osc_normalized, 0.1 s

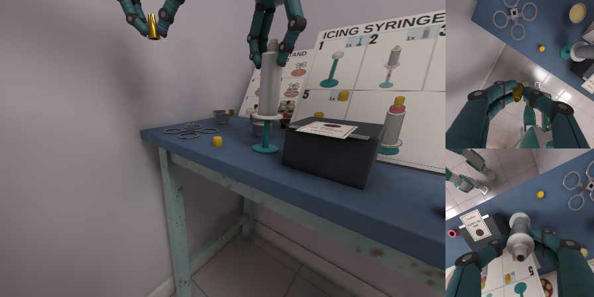R 569 22 182, 0 0 -100, 76 65 0, 32, tips 0 -25 145, 12 23 146, -12 25 147. L 496 215 226, 0 0 -100, 1 -100 0, 8, tips 0 12 145, 12 -12 146, -12 -13 146. Base. Camera 186 22 135, 92 23 -33, 24 -97 0

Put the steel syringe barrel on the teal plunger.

[-0.001, 0.000, -0.059, 0.000, 0.000, 0.000, 0.72, 0.000, 0.000, 0.000, 0.000, 0.000, 0.000, 0.000, 0.000, 0.000, 0.000, 0.000, 0.000, 0.000, 0.000, 0.000, 1.00, 0.000, 0.000, 0.000, 0.000, 0.000, 0.000, 0.000, 0.000, 0.000, 0.000, 0.000, 0.000]
